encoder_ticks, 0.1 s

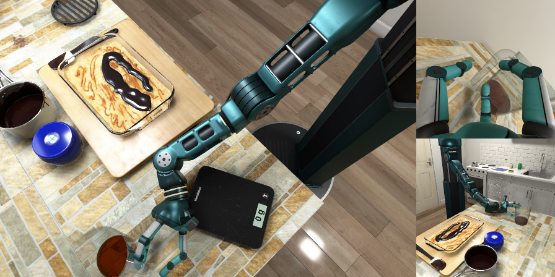R joints -34 44 31 83 -73 -17, 521 520 76, 36 93 -8, 92 -35 18, 58, tips 0 -38 152, 32 19 152, -32 19 152. Torso joints 693. Camera 380 499 751, 4 -41 -91, -100 -7 -1
1664,2553,2400,2997,1220,1850,58,0,-38,152,32,19,152,-32,19,152,693

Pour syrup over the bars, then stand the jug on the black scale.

1658,2556,2389,3003,1238,1844,59,0,-38,152,32,19,152,-32,19,152,693
